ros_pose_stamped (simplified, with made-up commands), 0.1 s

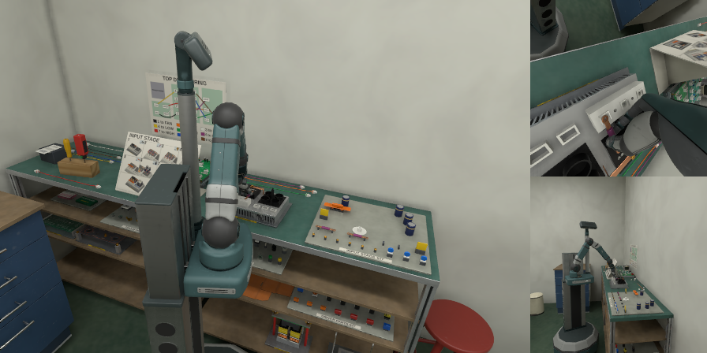R 117 506 85, 62 30 -73, -79 29 -54, 1, tips 15 35 125, 16 57 126, 7 45 62. Base. Camera 180 -843 867, 1 89 -45, 100 1 4
pose: {position: {x: 0.1170, y: 0.5062, z: 0.0853}, orientation: {x: -0.588, y: 0.719, z: -0.084, w: 0.360}}
gripper: {position: 0.0007}
thumb: {thumb_x: 0.0154, thumb_y: 0.0355, thumb_z: 0.1246}
index: {index_x: 0.0159, index_y: 0.0571, index_z: 0.1257}
middle: {middle_x: 0.0065, middle_y: 0.0452, middle_z: 0.0624}
base: {forward: 0.0000, left: 0.0000, turn_left: 0.000}

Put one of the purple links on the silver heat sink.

pose: {position: {x: 0.1148, y: 0.5070, z: 0.0832}, orientation: {x: -0.589, y: 0.719, z: -0.083, w: 0.360}}
gripper: {position: 0.0000}
thumb: {thumb_x: 0.0161, thumb_y: 0.0446, thumb_z: 0.1216}
index: {index_x: 0.0169, index_y: 0.0482, index_z: 0.1228}
middle: {middle_x: 0.0065, middle_y: 0.0452, middle_z: 0.0622}
base: {forward: 0.0000, left: 0.0000, turn_left: 0.001}
